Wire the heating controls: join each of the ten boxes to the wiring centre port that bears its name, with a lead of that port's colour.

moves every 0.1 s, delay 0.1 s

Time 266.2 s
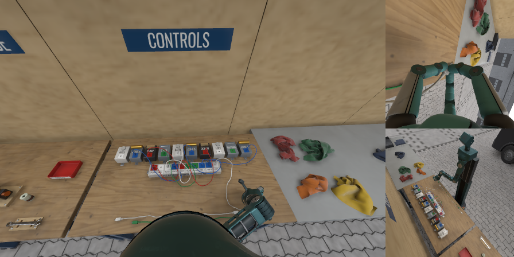C545 R595685311568562539573435477006t500486651i504502647m487508651e513649251

R488483515487475489500t499514492i495496497m516485488
R488485515487476489500t499513494i497497498m514486490
R488486515488476488500t499514493i496496497m516485488
R487488516488476488500t499512494i498498499m514486490
R487489517488476488500t499513493i499498499m514486490
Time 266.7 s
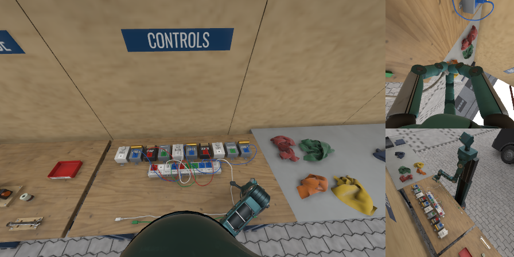C545 R589677319560559554557421523006t500486651i504502648m487508651e514649253

R487490518488476488500t499513493i499498499m514486490
R486491518488475487500t499513493i499498499m514485490
R485493518489475487500t499513493i499498499m514485489
R485494518490475487500t499513493i499499500m514485490
R485495519490476486500t499513493m514485490
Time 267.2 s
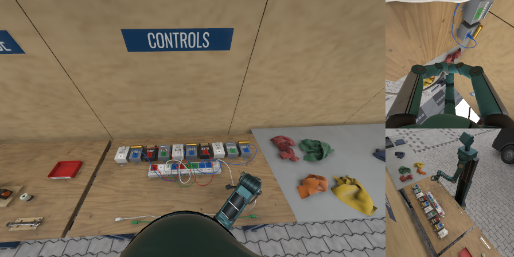C545 R581673328547559565521420557006t500486651i504502648m487508652e514648257

R485495519490476485500t499513493i500499500m514485489
R485496519491476485500t499513492i500499499m514485489
R485496519491476486500t499513492i500499499m514485489
R485496520491475485500t499513493i500499500m514485489
R485496520492475485500t499513493i500499500m514484489
